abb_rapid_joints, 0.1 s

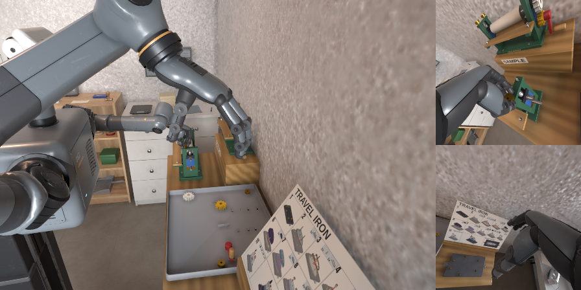R joints 39 121 10 120 110 -97 62, 413 -332 589, 0 0 -100, 91 -42 -1, 96, tips 17 -13 122, 29 106 123, 6 107 125, -18 107 121. L joints -21 67 10 131 33 -83 72, 448 456 196, 0 0 -100, -73 -68 0, 15, tips 17 -31 123, 25 -61 124, 6 -64 124, -13 -40 64. Torso joints 756. Base. Camera 340 -730 775, 20 88 -44, 97 -22 1
T_ROB_R: MoveAbsJ [39.0,121.4,10.2,120.0,110.4,-96.7,61.8], vmax, fine, tool0;
T_ROB_R: g_MoveTo 96.0;
T_ROB_R: Set_thumb [16.8,-12.7,121.9];
T_ROB_R: Set_index [29.1,106.0,123.5];
T_ROB_R: Set_middle [5.6,107.0,124.6];
T_ROB_R: Set_ring [-18.0,106.8,121.1];
T_ROB_L: MoveAbsJ [-20.5,67.0,9.9,131.5,32.6,-83.5,71.8], vmax, fine, tool0;
T_ROB_L: g_MoveTo 15.0;
T_ROB_L: Set_thumb [17.5,-30.8,122.6];
T_ROB_L: Set_index [24.8,-61.2,124.1];
T_ROB_L: Set_middle [5.6,-63.5,123.8];
T_ROB_L: Set_ring [-13.1,-40.0,63.8];
Set_torso [756.3];
Set_base [0.0,0.0,0.0];

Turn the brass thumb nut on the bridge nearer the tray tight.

T_ROB_R: MoveAbsJ [38.6,121.8,10.5,120.0,110.6,-96.5,61.9], vmax, fine, tool0;
T_ROB_L: MoveAbsJ [-28.9,66.1,20.4,130.1,46.7,-66.7,41.0], vmax, fine, tool0;
T_ROB_L: g_MoveTo 0.5;
T_ROB_L: Set_thumb [21.4,-67.6,104.6];
T_ROB_L: Set_index [22.8,-42.7,116.1];
T_ROB_L: Set_middle [5.6,-44.4,114.8];
T_ROB_L: Set_ring [-13.1,-40.0,61.5];
